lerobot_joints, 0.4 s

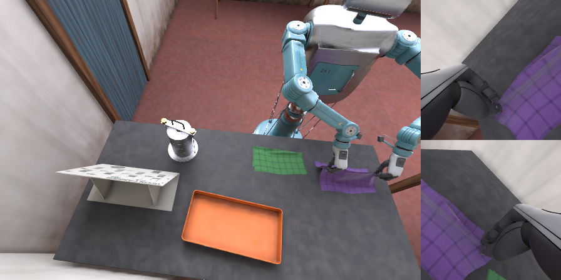R joints 86 4 -106 73 46 -62 85, 567 28 92, 0 0 -100, 100 4 0, 0, tips 14 34 125, 20 47 125, 5 46 125. L joints 81 49 -98 94 44 -49 63, 568 251 92, 0 0 -100, -100 5 0, 0, tips 15 -36 125, 22 -49 125, 4 -46 125. Torso joints 341. Base. Camera 1011 -524 965, -51 -6 -86, -14 99 2
{"right_j1.pos": 85.9, "right_j2.pos": 3.6, "right_j3.pos": -106.5, "right_j4.pos": 72.8, "right_j5.pos": 46.1, "right_j6.pos": -62.2, "right_j7.pos": 85.1, "right_grip.pos": 0, "right_thumb_x.pos": 14.3, "right_thumb_y.pos": 34.3, "right_thumb_z.pos": 124.9, "right_index_x.pos": 20.3, "right_index_y.pos": 47.4, "right_index_z.pos": 124.6, "right_middle_x.pos": 4.6, "right_middle_y.pos": 46.3, "right_middle_z.pos": 124.7, "left_j1.pos": 81.0, "left_j2.pos": 48.7, "left_j3.pos": -98.1, "left_j4.pos": 94.2, "left_j5.pos": 44.1, "left_j6.pos": -49.3, "left_j7.pos": 62.7, "left_grip.pos": 0, "left_thumb_x.pos": 15.3, "left_thumb_y.pos": -36.5, "left_thumb_z.pos": 124.8, "left_index_x.pos": 22.0, "left_index_y.pos": -49.1, "left_index_z.pos": 125.1, "left_middle_x.pos": 4.0, "left_middle_y.pos": -46.3, "left_middle_z.pos": 125.3, "t1.pos": 340.7, "forward.pos": 0.0, "left.pos": 0.0, "turn_left.pos": 0.0}

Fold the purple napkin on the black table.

{"right_j1.pos": 91.2, "right_j2.pos": 1.2, "right_j3.pos": -103.6, "right_j4.pos": 63.2, "right_j5.pos": 55.5, "right_j6.pos": -60.6, "right_j7.pos": 74.0, "right_grip.pos": 0, "right_thumb_x.pos": 16.4, "right_thumb_y.pos": 48.4, "right_thumb_z.pos": 120.6, "right_index_x.pos": 19.8, "right_index_y.pos": 40.5, "right_index_z.pos": 122.1, "right_middle_x.pos": 4.3, "right_middle_y.pos": 43.5, "right_middle_z.pos": 123.5, "left_j1.pos": 88.2, "left_j2.pos": 44.5, "left_j3.pos": -97.2, "left_j4.pos": 85.9, "left_j5.pos": 55.9, "left_j6.pos": -51.0, "left_j7.pos": 52.8, "left_grip.pos": 0, "left_thumb_x.pos": 15.8, "left_thumb_y.pos": -50.0, "left_thumb_z.pos": 120.4, "left_index_x.pos": 20.4, "left_index_y.pos": -41.0, "left_index_z.pos": 121.9, "left_middle_x.pos": 4.4, "left_middle_y.pos": -43.2, "left_middle_z.pos": 123.5, "t1.pos": 339.4, "forward.pos": 0.0, "left.pos": 0.0, "turn_left.pos": 0.0}
